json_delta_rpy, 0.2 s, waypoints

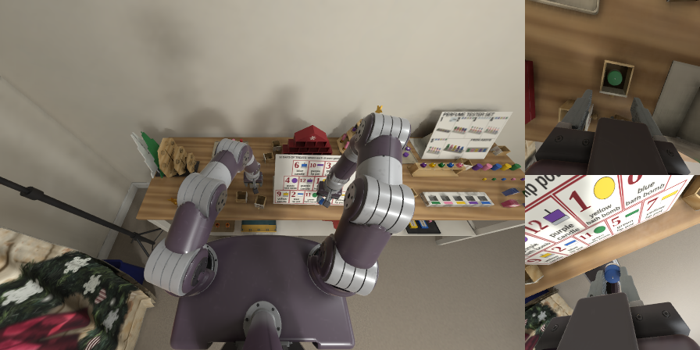R 371 -290 165, 0 0 -100, -25 -97 0, 28. L 518 49 65, 17 1 -99, 0 -100 -1, 72. Base. Head 0 57. Camera 13 -1 937, 54 0 -84, 0 -100 0

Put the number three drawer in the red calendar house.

{"right": {"position": {"x": 0.2, "y": 0.0, "z": 0.0}, "rotation": {"roll": -0.1, "pitch": 0.0, "yaw": 0.0}, "grip": 0.00}, "left": {"position": {"x": 3.9, "y": -0.6, "z": -16.9}, "rotation": {"roll": -0.5, "pitch": 0.1, "yaw": -0.5}}, "base": {"forward": 0.0, "left": 0.1, "turn_left": 0.0}}
